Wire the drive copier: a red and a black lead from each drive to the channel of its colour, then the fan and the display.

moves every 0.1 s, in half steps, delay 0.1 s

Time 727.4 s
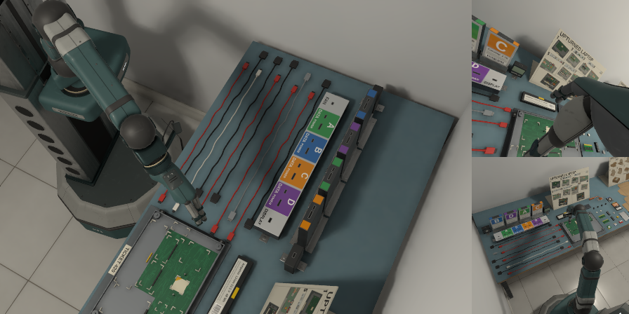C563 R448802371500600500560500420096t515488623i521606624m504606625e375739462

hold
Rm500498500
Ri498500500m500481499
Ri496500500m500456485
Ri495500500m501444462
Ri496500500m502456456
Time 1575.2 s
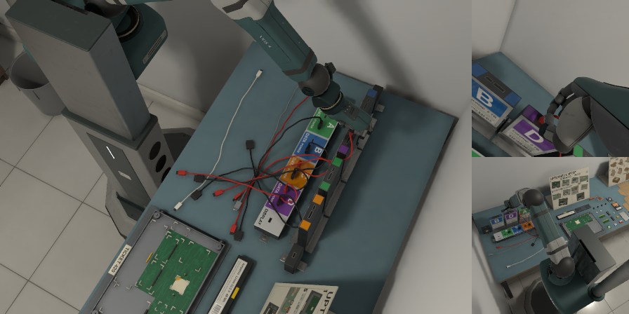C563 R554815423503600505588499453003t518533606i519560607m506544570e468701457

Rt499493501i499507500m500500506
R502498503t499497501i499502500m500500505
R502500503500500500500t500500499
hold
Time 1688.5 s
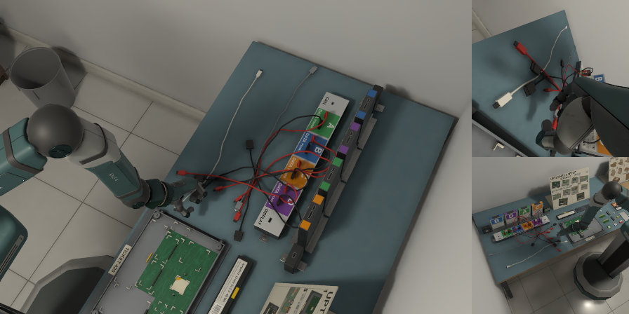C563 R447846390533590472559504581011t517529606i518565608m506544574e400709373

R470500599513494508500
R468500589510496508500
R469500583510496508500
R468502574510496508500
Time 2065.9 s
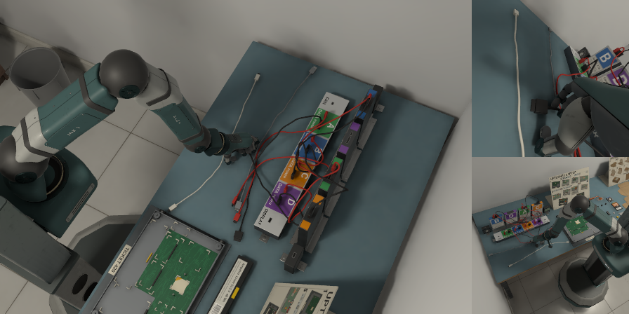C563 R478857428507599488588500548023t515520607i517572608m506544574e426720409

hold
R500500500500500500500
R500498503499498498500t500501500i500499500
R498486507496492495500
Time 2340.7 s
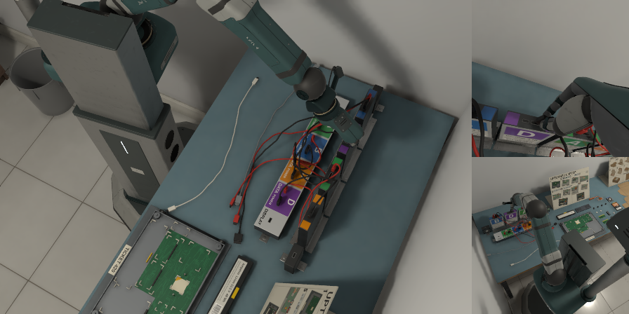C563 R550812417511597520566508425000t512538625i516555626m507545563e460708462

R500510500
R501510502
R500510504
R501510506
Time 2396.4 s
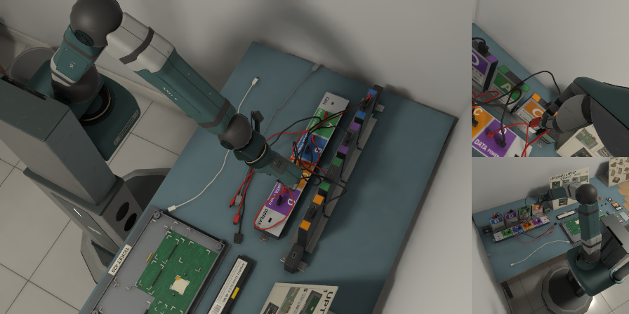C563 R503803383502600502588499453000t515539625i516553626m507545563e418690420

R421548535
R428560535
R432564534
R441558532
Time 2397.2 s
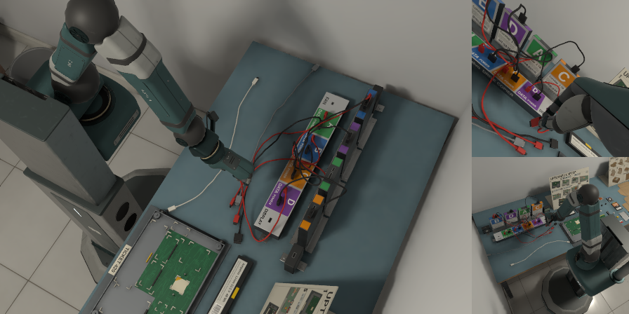C563 R478824395501600502588500453000t516539625i516553626m507545563e419691420

hold
hold
R500498500500500500500
R497504502501500502500
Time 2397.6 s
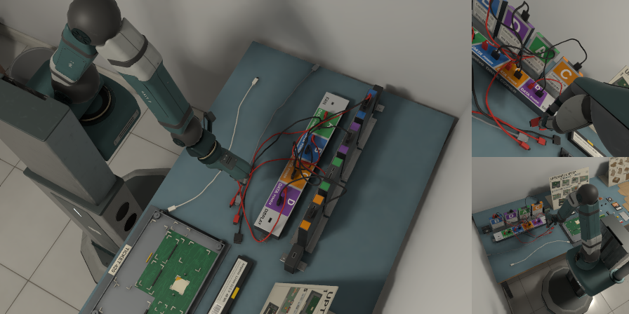C563 R478824395501600502588500453000t516539625i516553626m507545563e419691420

R479530512506500511500
R461558521511500520500
R453570522512500521500
R455570518508500517500
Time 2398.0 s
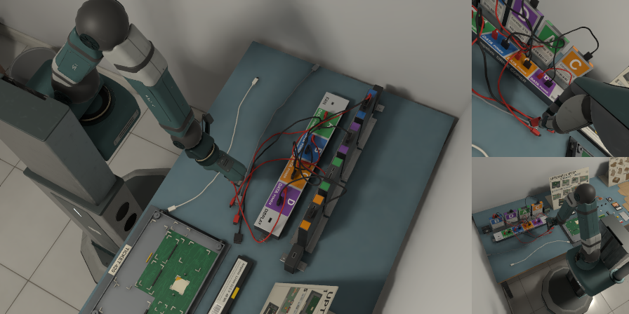C563 R470835399490599508587513453000t516539625i516553626m507545563e425695417

R465562508503500510500
R473552496
R478540485497500502500
R481530477497498502500
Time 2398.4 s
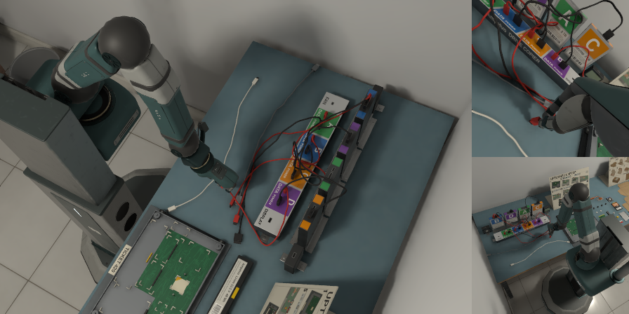C563 R464846399485598509587517453000t516539625i516553626m507545563e433702411

R486524476497498502500
R485528478497500503500
R489524480496500501500
R491520482t501516495i502486495
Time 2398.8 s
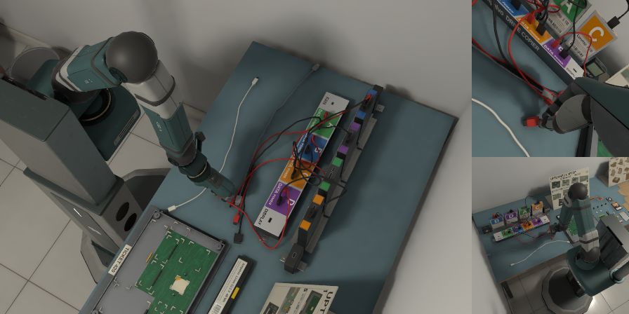C563 R461851394483598506587518453000t515539625i516553626m507545563e435707406

R494512489t501514495i502487495
Rt501513496i502488496
R499500498t500510497i501491497
Rt500511497m500500501
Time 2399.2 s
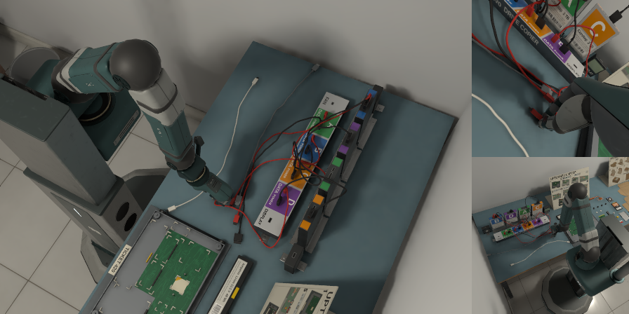C563 R460853393483598505587517453000t515538626i517552626m507545563e436708405

Rm500500502
hold
hold
R500500497
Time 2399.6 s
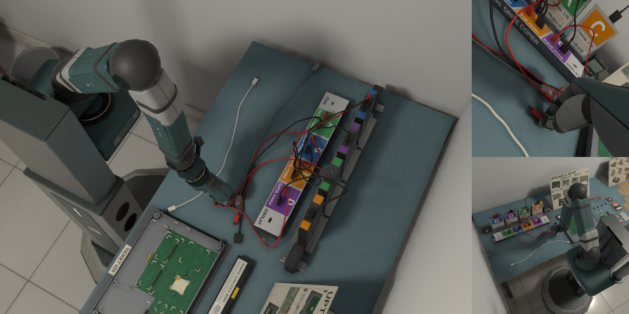C563 R460853393483598505586517453000t515538626i516552626m507545565e436708405

hold
hold
hold
Rt500510497i501492498m500499501
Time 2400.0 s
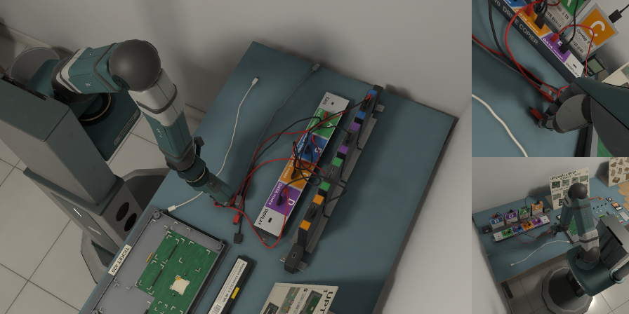C563 R460853393483598505586517453000t515538626i516552626m507545565e436708404

Rt500503498i500499499m500499504
Rt500495499i499507500m500500506
Rt500492499i499509499m500500506
Rt500491499i499509499m500500506
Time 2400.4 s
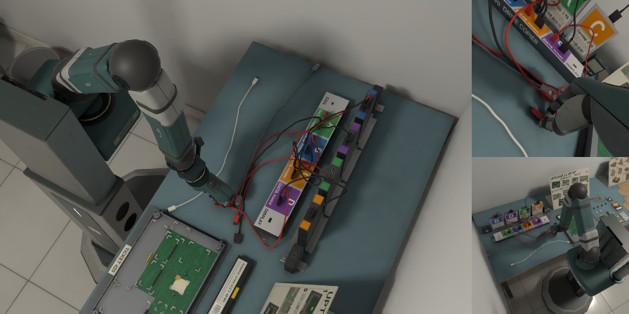C563 R460853393483598505586517453000t515536625i516557625m507544570e436708404

Rt500495500m500500502
Ri500502500m500500502
hold
Rt500501500
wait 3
R499494498
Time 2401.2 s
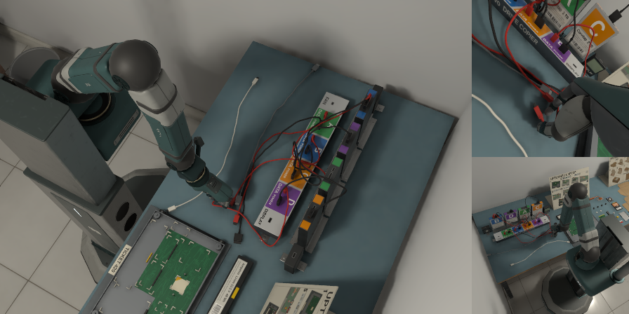C563 R460853393483598505586517453006t515531624i516562625m507544574e436708404

R499480496498498501500
R501464494
R503452495
R505448496
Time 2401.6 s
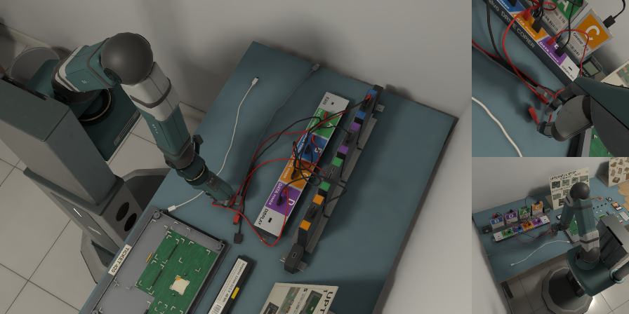C563 R461846392483598504587517453006t515531624i516562625m507544574e430702407

R506448498
R504452499
R503460500
R503474500
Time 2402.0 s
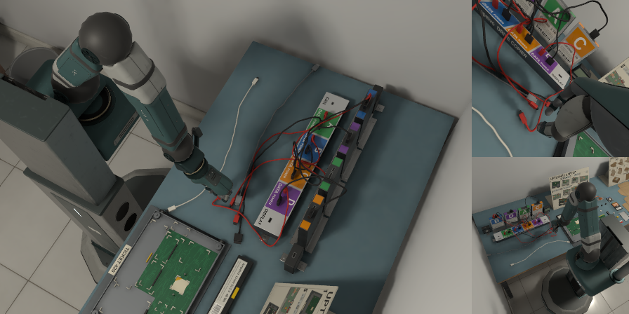C563 R462836391483598504587517453006t515531624i516562625m507544574e422695413

hold
R503498500
hold
R500500500500502500500
hold
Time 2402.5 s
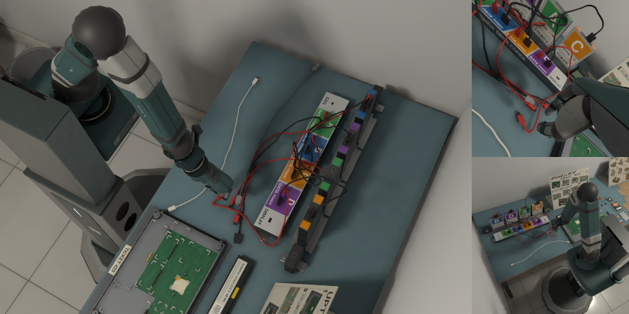C563 R462834391483598505587517453006t515531624i516562625m507544574e421694413

R500500500500500500500
R505496506502500499500t500496500i500504500
R517492517504500499500
R529488530506500498500
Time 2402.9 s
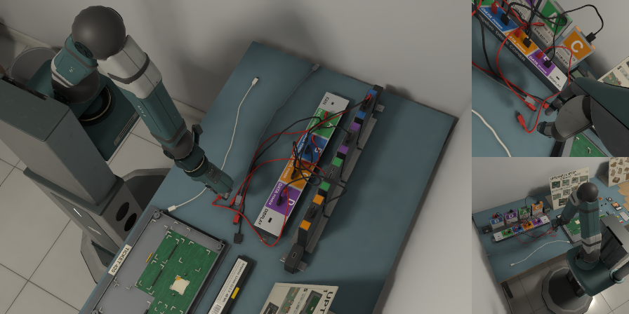C563 R463834392483598506587517453009t515530624i516564625m507544574e421693414

R542484543509502498500
R555478556512502498500
R567472567513502497500
R555476559512502498500
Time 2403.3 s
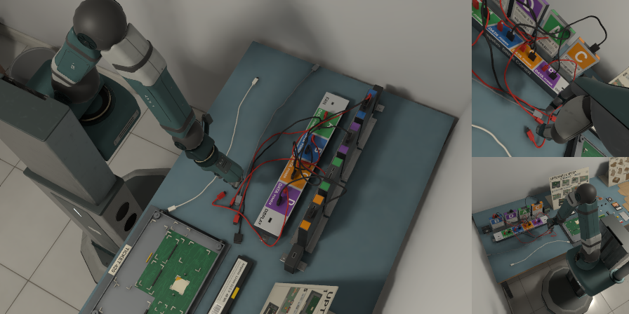C563 R472830402485598513586519454012t515527624i516566625m507544574e422692421

R528488532
hold
R501500504
hold
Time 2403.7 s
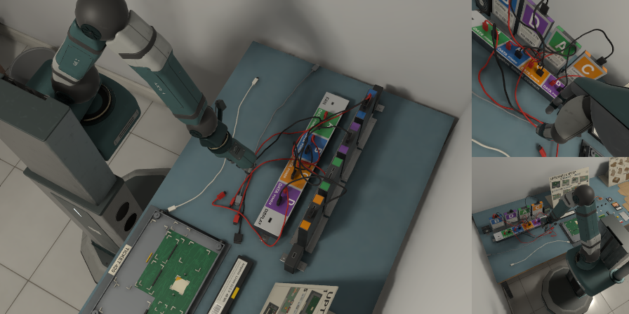C563 R478828408485598516586521454012t515527624i516566625m507544574e422692423

hold
B499500500
B492500500
B480500500
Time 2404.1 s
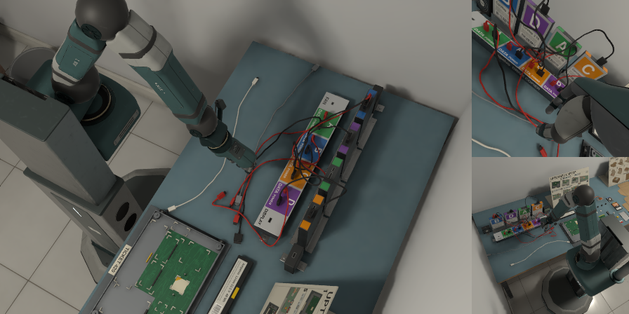C563 R478828408485598516586521454012t515527624i516566625m507544574e422692422

B465500499
B452500498
B444500498
B440500498
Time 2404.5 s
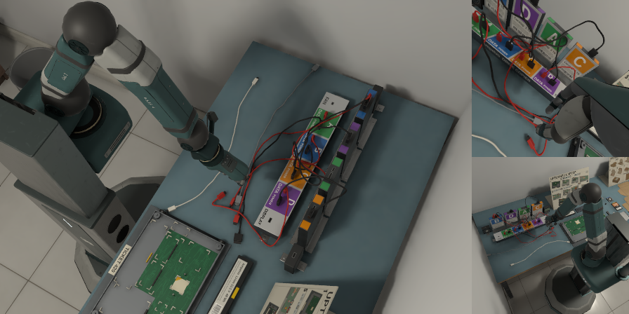C563 R470828394485598516586521454012t515527624i516566625m507544574e413692406

B440500499
B444500499
B451500499
B462500499
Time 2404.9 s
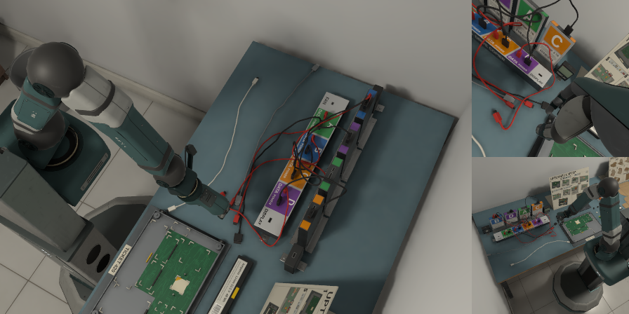C563 R458828372485598517586521454012t515527624i516566625m507544574e401692385

B476500500
hold
hold
hold
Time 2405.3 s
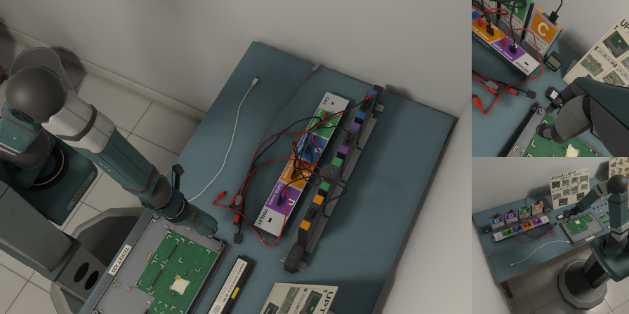C563 R453828364485598517586521453012t515527624i516566625m507544574e398692379

hold
hold
hold
R503504503500502497500
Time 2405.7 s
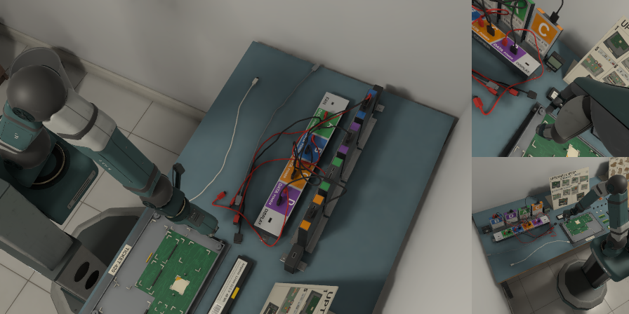C563 R454828364485598517586521453012t515527624i516566625m507544574e398692380

R513524513504508489500
R524546527506516479500
R528554534510520474500
R524550537511520473500
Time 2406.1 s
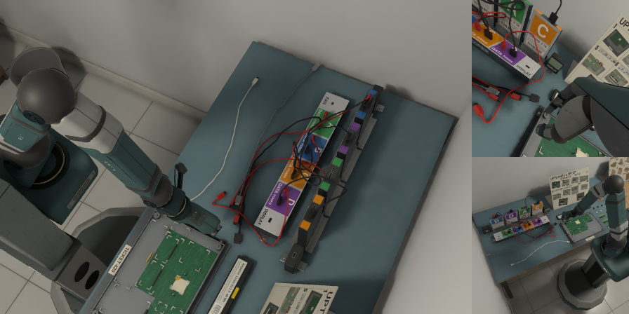C563 R458834368497598520584514447012t515527624i516566625m507544574e407697379

R517544537511520473500
R511540540514518473500
R506536539514518473500
R503530539517516473500
